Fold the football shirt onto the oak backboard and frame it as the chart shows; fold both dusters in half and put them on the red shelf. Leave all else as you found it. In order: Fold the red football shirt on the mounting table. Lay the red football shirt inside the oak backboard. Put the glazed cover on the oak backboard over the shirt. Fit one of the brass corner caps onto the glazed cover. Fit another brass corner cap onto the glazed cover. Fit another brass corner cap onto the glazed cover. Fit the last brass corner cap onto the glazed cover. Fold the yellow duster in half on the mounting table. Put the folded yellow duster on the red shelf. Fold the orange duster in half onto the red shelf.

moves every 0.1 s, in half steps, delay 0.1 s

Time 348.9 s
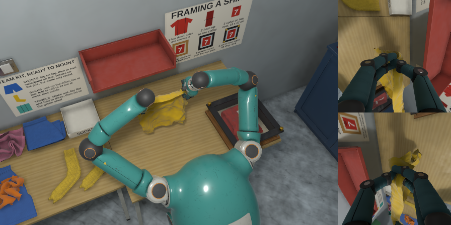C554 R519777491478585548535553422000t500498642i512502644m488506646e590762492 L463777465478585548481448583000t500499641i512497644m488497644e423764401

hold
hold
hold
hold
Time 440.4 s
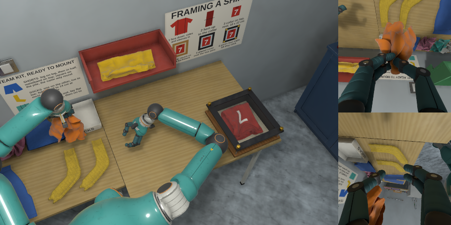C554 R454815444442581489541518411039t500471646i512527646m488528646e552776414 L392752435482590539409500459000t500504642i512494644m488494644e353725362

B492485500
B495492500
B498497500
B500496500
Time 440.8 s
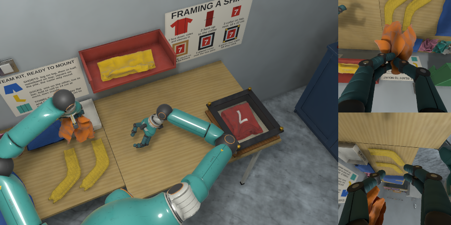C554 R462815443442581489541518410039t500471646i512527646m488528646e560776413 L400752434482590539409500459000t500504642i512494644m488494644e361725362

B501492500
B500487500
B500481500
B500476500
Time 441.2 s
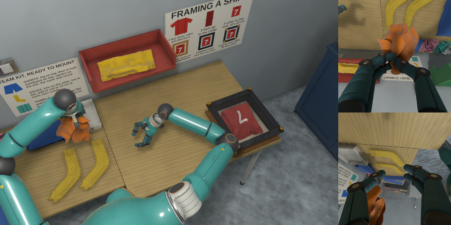C554 R464815445442581490541518410039t500471646i512527646m488528646e563776415 L402752436483590539409500459000t500504642i512494644m488494644e363725363

B500473500
R501502502 B500470500
B500468500
B500466500
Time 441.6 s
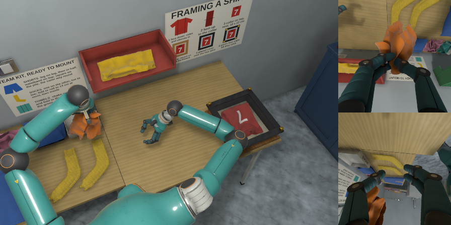C554 R475815449442581490541518410039t500471646i512527646m488528646e573776420 L413752441483590539409500459000t500504642i512494644m488494644e374725368

B500464500
B500463500
B500464500
B500465500
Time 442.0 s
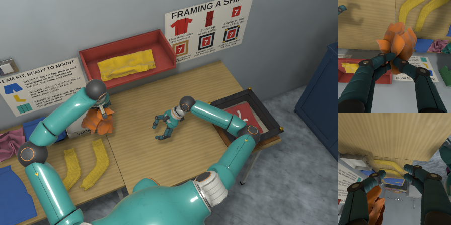C554 R489815456442581489541518410039t500471646i512527646m488528646e587776426 L427752447483590539409500459000t500504642i512494644m488494644e388725375

B500466500
B500468500
B500471500
B500474500
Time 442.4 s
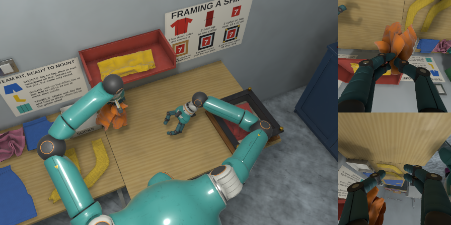C554 R503815462442581489541518410039t500471646i512527646m488528646e601776432 L441752453483590539409500459000t500504642i512494644m488494644e402725381

B500478500
B500482500
B500487500
B500492500
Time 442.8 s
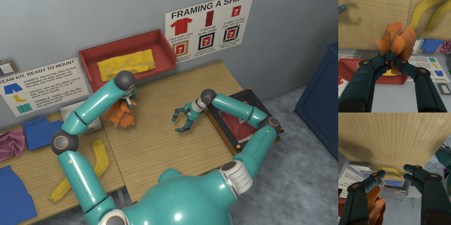C554 R512815466442581489541518410039t500471646i512527646m488528646e610776436 L450752457482590539409500459000t500504642i512494644m488494644e411725385

hold
B502496500
B506489500
B511481500
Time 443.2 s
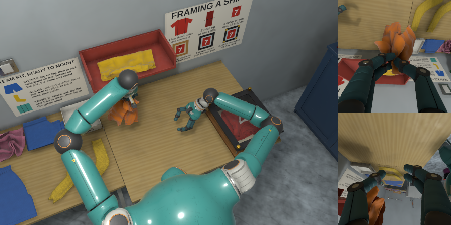C554 R514815467442581490541518410039t500471646i512527646m488528646e612776438 L452752458483590539409500459000t500504642i512494644m488494644e413725386

B515475500
B517470500
L498500501500498500500 B518468500
B518468500
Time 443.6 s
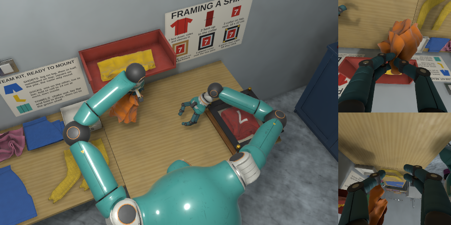C554 R521815477442581489541518410039t500471646i512527646m488528646e619776447 L459752468483590539409500459000t500504642i512494644m488494644e420725396

B517471500
B514475500
B511481500
B507488500
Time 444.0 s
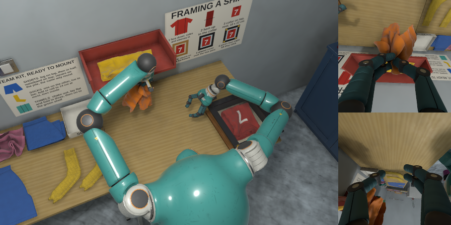C554 R530815489442581489541518410039t500471646i512527646m488528646e628776459 L468752481482590539409500458000t500504642i512494644m488494644e429725408

hold
hold
B500500500
hold
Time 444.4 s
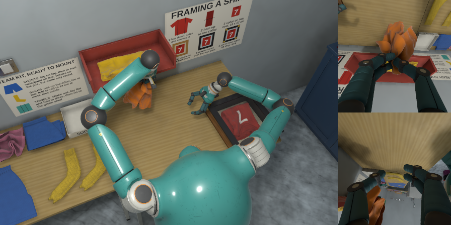C554 R532815492442581489541518410039t500471646i512527646m488528646e630776462 L470752484482590539409500458000t500504642i512494644m488494644e431725411

hold
hold
hold
hold
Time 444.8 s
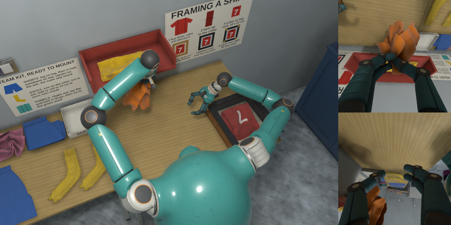C554 R532815492442581489541518410039t500471646i512527646m488528646e630776462 L470752484482590539409500458000t500504642i512494644m488494644e431725411

hold
hold
hold
hold
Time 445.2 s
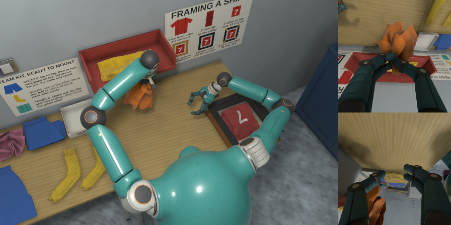C554 R532815492442581489541518410039t500471646i512527646m488528646e630776462 L470752483482590539409500458000t500504642i512494644m488494644e431725411

hold
hold
hold
hold
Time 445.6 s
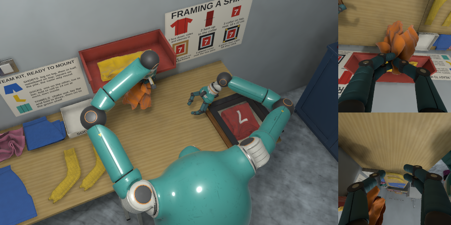C554 R532815492442581489541518410039t500471646i512527646m488528646e630776462 L470752483482590539409500458000t500504642i512494644m488494644e431725411

hold
hold
hold
hold
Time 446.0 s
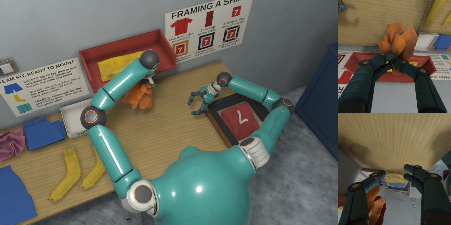C554 R532815492442581489541518410039t500471646i512527646m488528646e630776462 L470752483482590539409500458000t500504642i512494644m488494644e431725411

hold
hold
hold
hold
